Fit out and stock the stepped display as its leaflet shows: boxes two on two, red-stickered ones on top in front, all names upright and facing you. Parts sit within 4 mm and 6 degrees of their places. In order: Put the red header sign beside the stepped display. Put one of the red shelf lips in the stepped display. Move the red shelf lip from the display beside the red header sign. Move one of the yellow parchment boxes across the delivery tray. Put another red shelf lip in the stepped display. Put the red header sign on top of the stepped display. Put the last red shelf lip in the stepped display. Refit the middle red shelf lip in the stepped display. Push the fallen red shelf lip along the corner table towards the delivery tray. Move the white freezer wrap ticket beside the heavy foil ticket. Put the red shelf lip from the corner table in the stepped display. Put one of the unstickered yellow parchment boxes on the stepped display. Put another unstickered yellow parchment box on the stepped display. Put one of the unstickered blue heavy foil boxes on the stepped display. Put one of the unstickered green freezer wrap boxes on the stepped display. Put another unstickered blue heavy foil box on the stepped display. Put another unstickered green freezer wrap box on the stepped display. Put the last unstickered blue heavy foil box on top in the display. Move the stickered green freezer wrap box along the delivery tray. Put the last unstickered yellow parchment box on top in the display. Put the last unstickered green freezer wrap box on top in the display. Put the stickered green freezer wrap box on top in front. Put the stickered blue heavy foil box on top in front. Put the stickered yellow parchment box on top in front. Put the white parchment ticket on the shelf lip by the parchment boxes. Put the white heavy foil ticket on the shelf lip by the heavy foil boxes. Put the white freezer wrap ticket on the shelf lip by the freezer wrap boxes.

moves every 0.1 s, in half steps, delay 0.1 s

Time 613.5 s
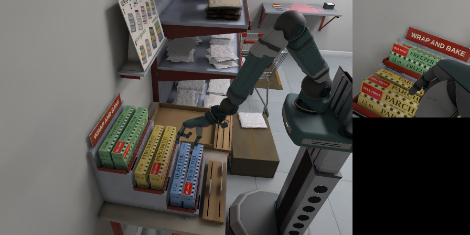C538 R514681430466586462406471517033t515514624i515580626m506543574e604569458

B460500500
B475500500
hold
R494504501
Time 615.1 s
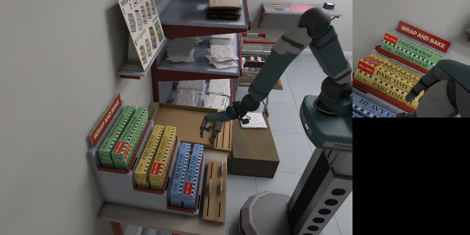C538 R532684448464589473407470522012t515526625i515564626m506543574e616568465

R534540602514514497500t500503500i500500499m500500501
R537542601511514496500i500502500
R541542598513514495500
R547544595513512495500i500501501
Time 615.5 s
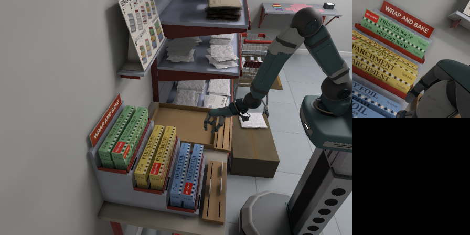C538 R539692469464592484409469528009t515530624i515563625m506543575e613570472

R550544592513512495500
R554546590513512493500
R556546589513514493500
R561548586513514493500
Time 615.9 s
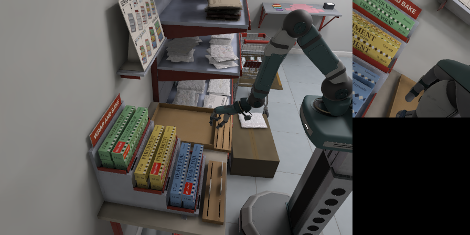C538 R550702487467594496410470533009t515530624i515564626m506543575e609575482

R564548581513514493500
R567550577513512491500
R571552574513512491500
R574554569511514492500
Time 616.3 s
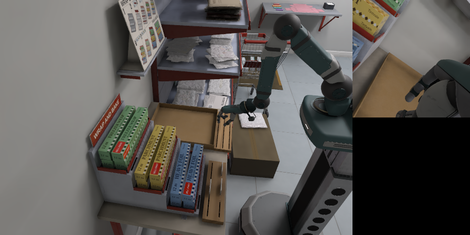C538 R563712504472596507412472539009t515530624i515564626m506543575e605583494

R577554565511514492500
R579558560510512490500
R578560555510512490500
R572566547508512490500
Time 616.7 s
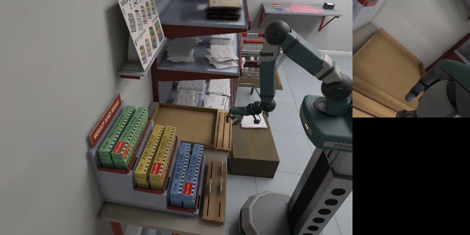C538 R579724516479596516414474545009t515530624i515564626m506543575e603595508

R562570539506510491500
R540564527505506493500
R519550515504504497500
R507528507
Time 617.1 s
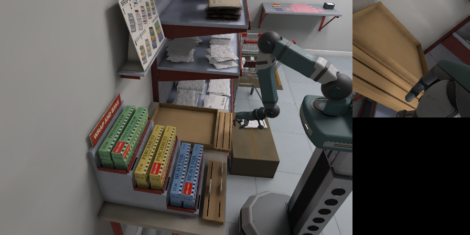C538 R590737523485597521416477549009t515530624i515564626m506543575e602609517

hold
hold
R500500500
R500504500
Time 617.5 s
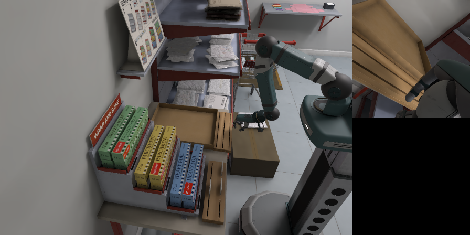C538 R590740524485597522416476549009t515530624i515564626m506543575e602611518

R500516500497500496500
R500528500497500494500
R494534499495498495500
R486528501497498494500
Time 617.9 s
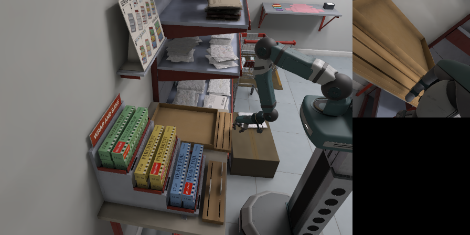C538 R590744524488597520415480549009t515530624i515564626m506543575e601614518

R480516504497498496500
R476506504500498498500
R472500505500496500500
R469500506500496500500i499502500
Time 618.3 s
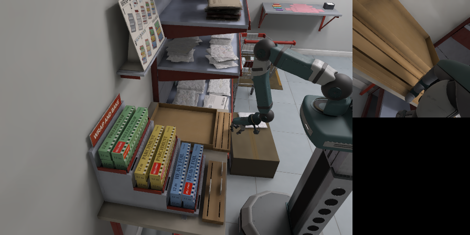C538 R586747524489598518414481548008t515530624i516562625m506543575e600614517

R469500506500496500500
R471500506
R474500505500498500500i500503500
R478500504500498500500
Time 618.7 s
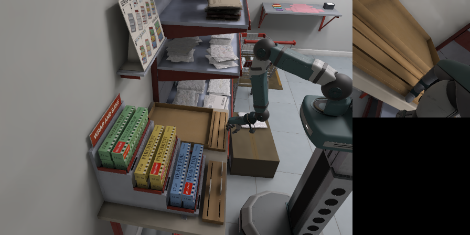C538 R580747526489598518413482546008t515530624i515563625m506543575e599613515

R486500503
Ri499503501
hold
hold
R507480497
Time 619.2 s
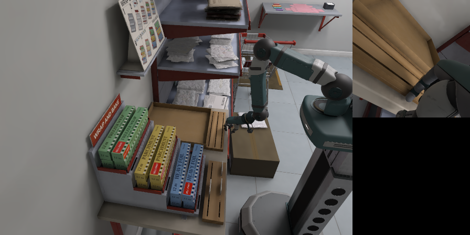C538 R578747526488598518413481545009t515530624i515564625m506543575e599613515

R513458491
R497438474498496500500i500499500
R475432452492492501500
R455440433488490502500
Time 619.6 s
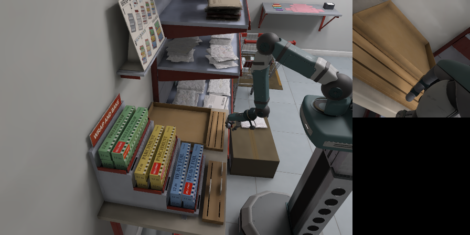C538 R577735521487598515412482543009t515530624i515565626m506543575e601601509

R444456419484488501500
R440468412484486501500
R441472405484486501500
R446476400484488501500
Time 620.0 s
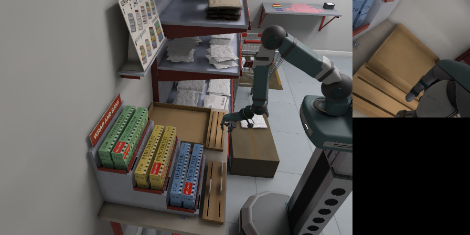C538 R565728503486599504408485537009t515530624i515564626m506543575e599592495

R452478397484488499500
R457480394484488499500
R463482391483488497500
R469484390483488497500
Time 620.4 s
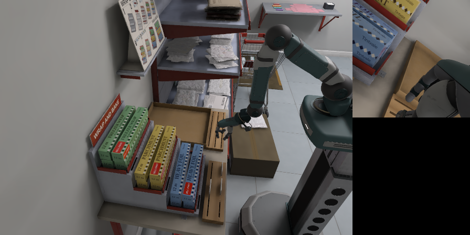C538 R557724482487599491405490530009t515530624i515564626m506543575e598587480

R473484389485488497500
R478486386485488497500
R484492385485488495500
R491504390487490494500
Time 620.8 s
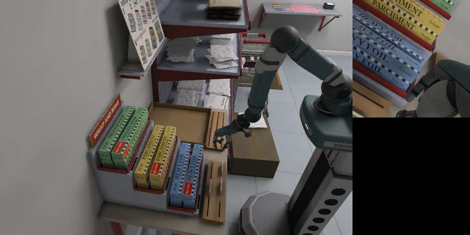C538 R552721459491598480403496523009t515530624i515564626m506543575e599584467

R497516399487490494500
R498528427
R500536459496496499500
R501526484
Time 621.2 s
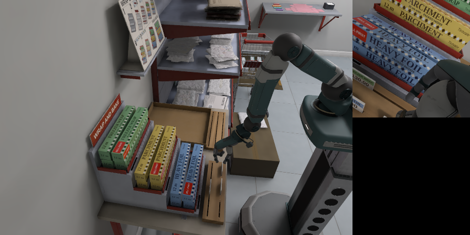C538 R552726444495596474402500518009t515530624i515564626m506543575e597589458

hold
hold
hold
hold
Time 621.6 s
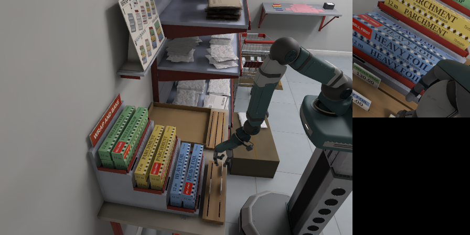C538 R552727443495596474402500518009t515530624i515564626m506543575e596590457

hold
R509512496498500500500
R517524495
R516536497
R508540499
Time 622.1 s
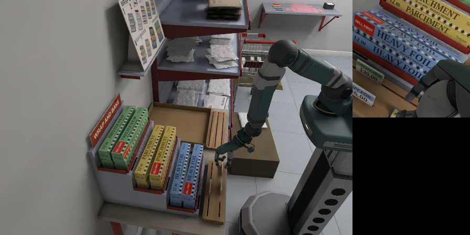C538 R554732442495596473402500518009t515530624i515564626m506543575e594594456

R504536499498502500500
R500528500
R500516500500500500500
hold
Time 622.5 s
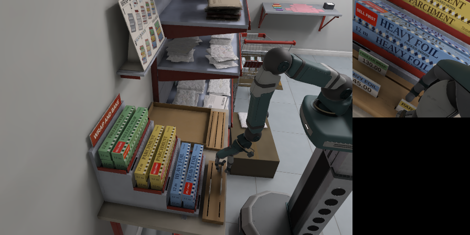C538 R555738442495596472402500519009t515530624i515564626m506543575e591600455

hold
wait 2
Rt500505500i501494500
hold
Rt500505500i501493500
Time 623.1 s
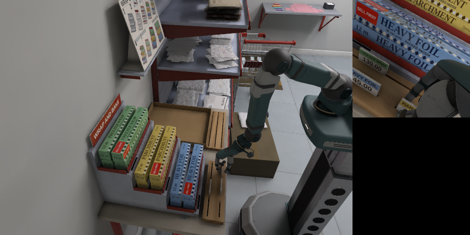C538 R554738442495596472402500518004t515533624i516560626m506543575e591600455

Rt500505500i501493500
Rt500504500i501494500
Rt500505500i501494499
R500498500t500505500i500498499
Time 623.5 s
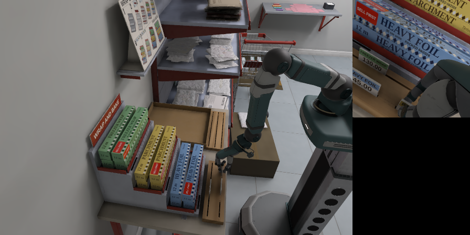C538 R554738442495596472402500518000t515538625i517554626m506543575e591600456

R502484500t500501500i500496499
R500466500t500505498i501492498m500500498
R498444498t501506497i502489496m500500497
R491428496498500502500t501508497i502490497m500500497
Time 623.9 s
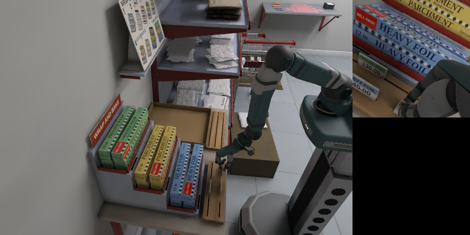C538 R554731442495596472402500518000t515538625i517552626m506543573e594594456

R474420482495500507500m500500497
R456418472492500512500m500500497
R442422462491502516500m500500497
R437430457489500518500
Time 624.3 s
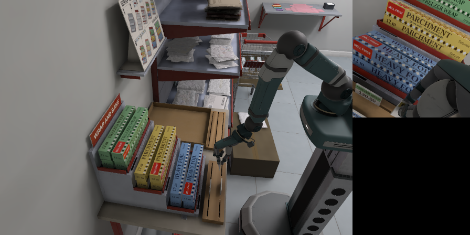C538 R546714437487594468402493519000t515538624i517552626m506543569e602583456

R432436452488500521500m500500497
R429442450486500521500
R425450449484502521500
R421456448484502521500m500501498
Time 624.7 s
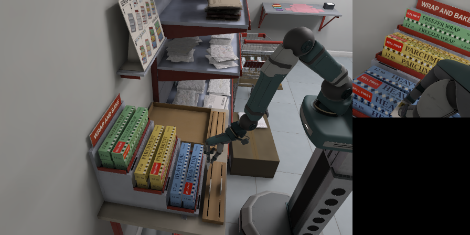C538 R531702426474588460404481521000t515538624i517552626m506543566e604581453

R417466447484500523500
R415474447484500523500
R413484447484500523500
R415492449484500523500
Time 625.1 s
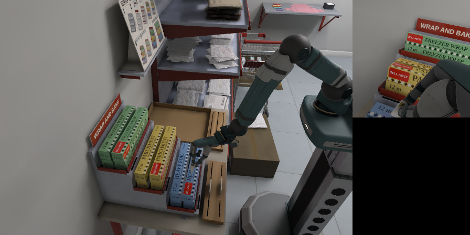C538 R512696415461577450408468524000t515538624i517552626m506544565e599588449

R423508458485500519500
R433524468489500516500
R452532483
R472534493497500505500
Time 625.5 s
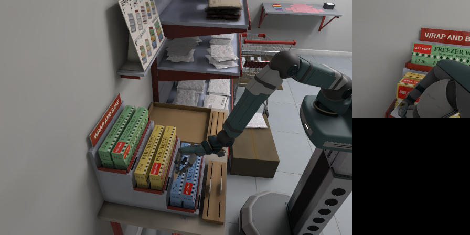C538 R498699407453569445412461526000t515538624i517552626m506544565e593601445

R488522500
hold
hold
hold
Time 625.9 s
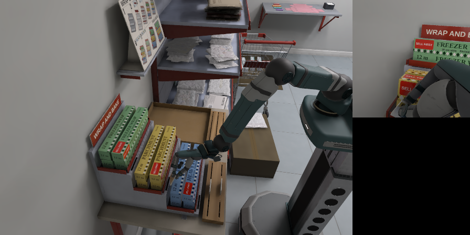C538 R497702407452568444412460527000t515538624i517552626m506544565e591605445

R500504508496502503500
R498510513495504505500
R496514513
R496514509498502502500t502509498i500493498
R497512507
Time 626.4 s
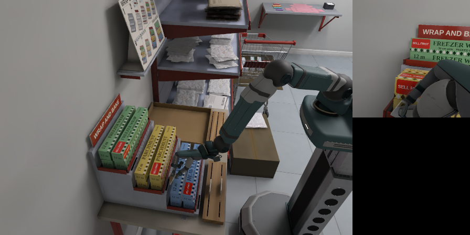C538 R496704409450566444414459529000t515538624i517552626m506544565e590608446

R498508502
R497506496
R499506494498500500500
R504502497
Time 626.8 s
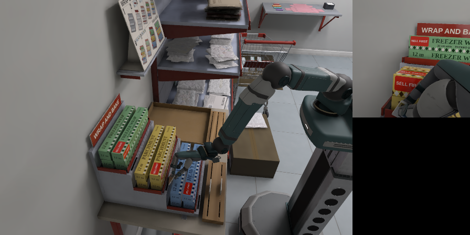C538 R495705409449565443414459530000t515538625i517552626m506544565e590609446

R506498501
R509498502
R508500500
R502502500
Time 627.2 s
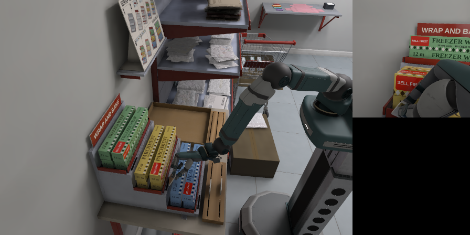C538 R497705409449565443414459530000t515538625i517552626m506544565e590609445

R496502501
R489504498501500494500
R485506495501500485500
R478504492504500479500
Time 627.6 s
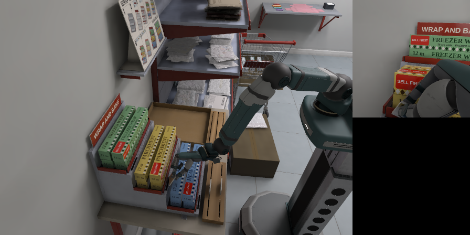C538 R495706408451566443413461530000t515538625i517552626m506544565e590609445

R478502492507500474500
R485500497507500482500
hold
R500500502502500498500
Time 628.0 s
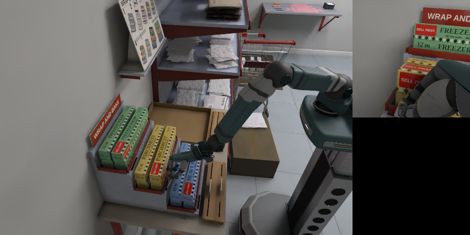C538 R492707407461574446408472528000t516537625i517552626m506544565e590607445

hold
hold
R495508497501498504500t502511496
R490512492502496510500i501493498m500500499
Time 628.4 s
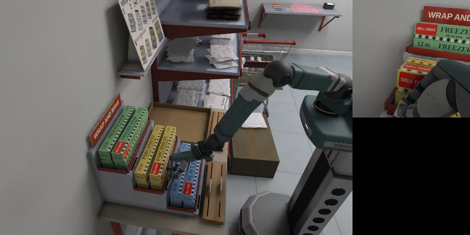C538 R492707407461575446408472528000t516537625i517552626m506544565e590608445

R489512494507494517500
R492508500512494522500
R495502505512494522500
R497502505510496519500
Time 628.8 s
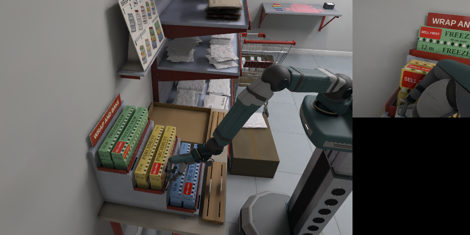C538 R490708406454573449411460522000t517539624i516552626m506544564e589612445

R496506501505496515500
R495510497502498512500t498510497i502491497m500501499
R493512495500498510500
R491514496498500509500
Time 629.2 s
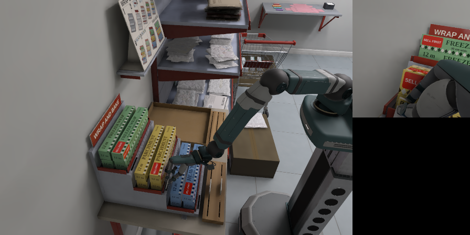C538 R489709406448570450415451519000t518539624i517553626m506545563e588616444

R491516496498500509500
R493520497500500508500
R494514499
hold
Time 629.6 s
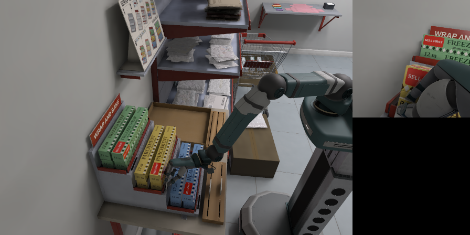C538 R488712405445567450418447519000t518538625i517554626m506545563e587621444

Rt497510496i501489496
R498500500
hold
hold
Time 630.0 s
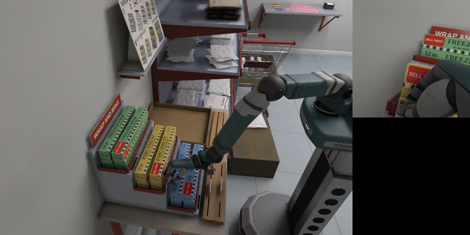C538 R489712405445567449418446518000t517539624i516554626m506545563e587621444

hold
Rt501498499i500499500
Rt502498499i500499500
Ri500499500
R498500502t501497500
Rt500495500
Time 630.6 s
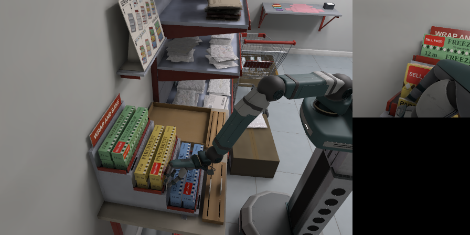C538 R488712405445566449418446519000t519535623i516555627m506545563e587621444

Rt500493501
Rt499493501
Rt498494501
Rt498497500
